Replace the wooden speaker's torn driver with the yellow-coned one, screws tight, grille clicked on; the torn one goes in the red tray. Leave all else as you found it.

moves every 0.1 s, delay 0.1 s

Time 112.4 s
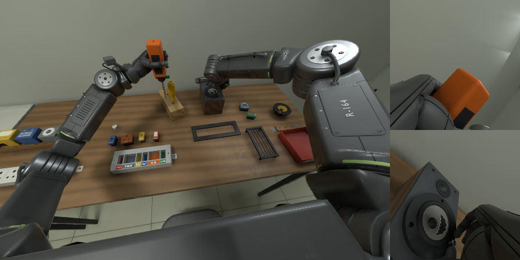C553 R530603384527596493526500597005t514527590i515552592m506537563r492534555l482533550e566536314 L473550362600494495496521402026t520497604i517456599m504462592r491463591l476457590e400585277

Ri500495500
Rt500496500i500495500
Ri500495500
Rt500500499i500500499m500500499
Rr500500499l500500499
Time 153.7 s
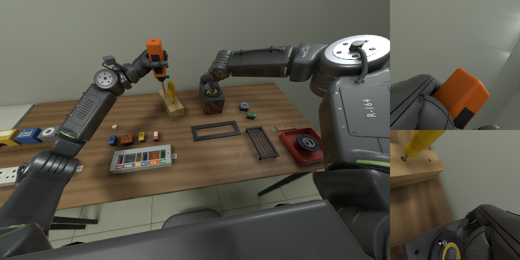C553 R514598384522596517439500579009t514524590i515554591m506537562r492534556l482533550e574533311 L473549362600494495496521402026t520497604i517456599m504462592r491463591l476457590e400585277

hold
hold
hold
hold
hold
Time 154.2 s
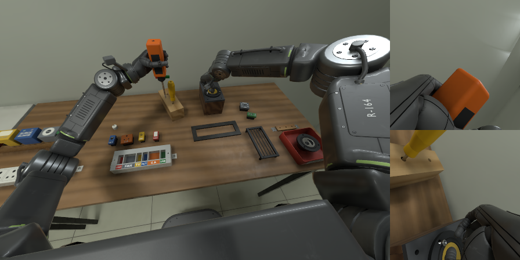C553 R514598384522596517439500579009t514524590i515554591m506537562r492534556l482533550e574533311 L473549362600494495496521402026t520497604i517456599m504462592r491463591l476457590e400585277

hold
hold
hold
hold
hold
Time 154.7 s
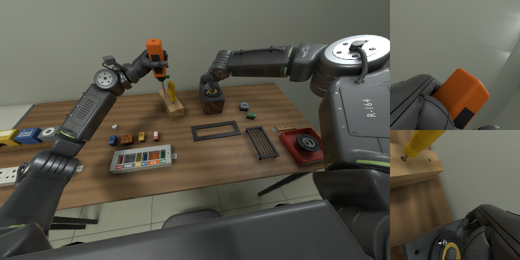C553 R514598384522596517439500579009t514524590i515554591m506537562r492534556l482533550e574533311 L473549362600494495496521402026t520497604i517456599m504462592r491463591l476457590e400585277

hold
R500504499
R500509499
R500512499
R501512499
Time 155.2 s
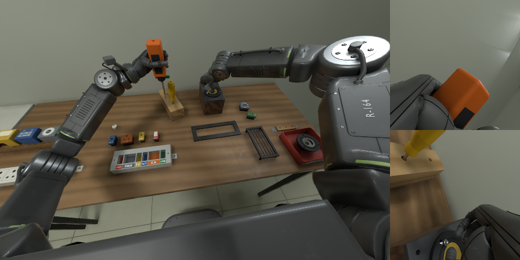C553 R514600384522596517439500579009t514524590i515554591m506537562r492534556l482533550e573535311 L473549362600494495496521402026t520497604i517456599m504462592r491463591l476457590e400585277

hold
hold
R500500498
hold
hold
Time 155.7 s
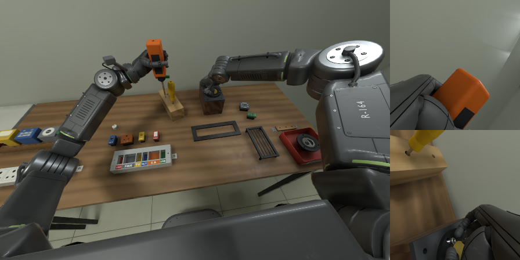C553 R514602384522596517439500579009t514524590i515554591m506537562r492534556l482533550e573536312 L473549362600494495496521402026t520497604i517456599m504462592r491463591l476457590e400585277

hold
Rt500505500i500495500
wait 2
Ri500495500
Ri500495500
Rt500501500
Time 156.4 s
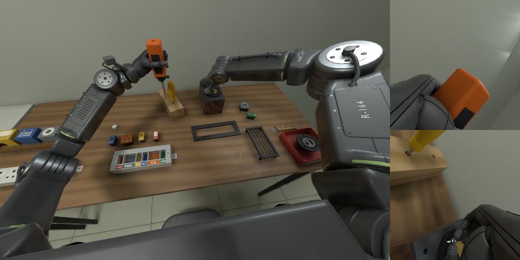C553 R514602384522596517439500579002t514529591i515549592m506537562r492534556l482533550e573536312 L473549362600494495496521402026t520497604i517456599m504462592r491463591l476457590e400585277

Rt500499500i500499500
Rt500500499i500499499m500500499r500500499l500500499
Rt500502499i500498499r500500498
Rm500500498l500500498
hold
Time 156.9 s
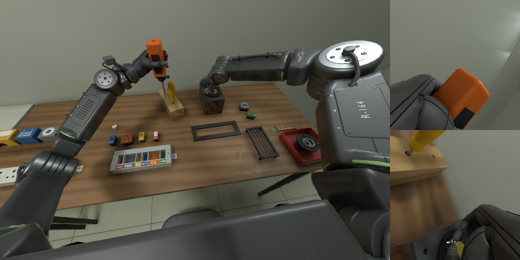C553 R514602384522596517439500579001t514528590i515547592m506537561r492534555l482533549e573536312 L473549362600494495496521402026t520497604i517456599m504462592r491463591l476457590e400585277

hold
Rr500501499
R500498499
R500497499
R500496499
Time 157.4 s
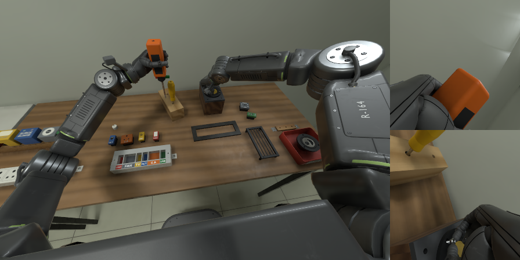C553 R514602384522596517439500579000t514529590i515546592m506537560r492534553l482533548e573536312 L473549362600494495496521402026t520497604i517456599m504462592r491463591l476457590e400585277

R500496498
R500496498t501501499
R500496498
Rt501501500
R500496499e497496500
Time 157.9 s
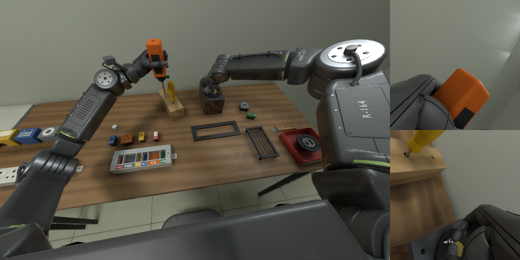C553 R514601384522596517439500579000t514529590i516546592m506537560r492534553l482533548e573535311 L473549362600494495496521402026t520497604i517456599m504462592r491463591l476457590e400585277

R500496499i500499499
R500493499i500499500
R500492498t500504500i501497500m500500502r500499503l501500502
R501493498i500497500
Rt499505500
